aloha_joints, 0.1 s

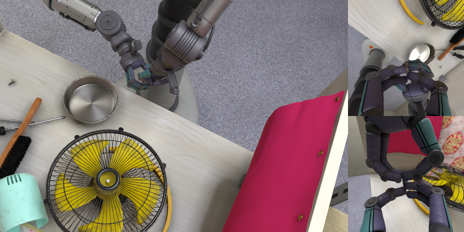R joints 56 40 97 121 -5 29 -35, 351 32 174, 59 79 -18, 81 -55 22, 0, tips 0 -7 84, 8 4 85, -8 5 85. L joints 144 -6 19 103 15 -33 131, 343 33 189, 7 -29 -96, 56 -79 27, 0, tips 0 7 84, 8 -5 85, -8 -2 83. Torso joints 292. Camera 778 126 913, -46 -2 -89, -33 93 15
[2.510, -0.101, 0.332, 1.789, 0.255, -0.580, 2.285, 0.00, 0.000, 0.007, 0.084, 0.008, -0.005, 0.085, -0.008, -0.002, 0.083, 0.983, 0.692, 1.700, 2.119, -0.096, 0.498, -0.606, 0.00, 0.000, -0.007, 0.084, 0.008, 0.004, 0.085, -0.008, 0.005, 0.085, 0.292]

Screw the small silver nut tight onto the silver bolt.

[2.481, -0.013, 0.407, 1.801, 0.036, -0.552, 1.990, 0.00, 0.000, 0.003, 0.081, 0.008, 0.000, 0.083, -0.008, -0.002, 0.083, 0.983, 0.691, 1.700, 2.117, -0.095, 0.499, -0.606, 0.00, 0.000, 0.006, 0.075, 0.008, -0.004, 0.081, -0.008, -0.008, 0.073, 0.292]
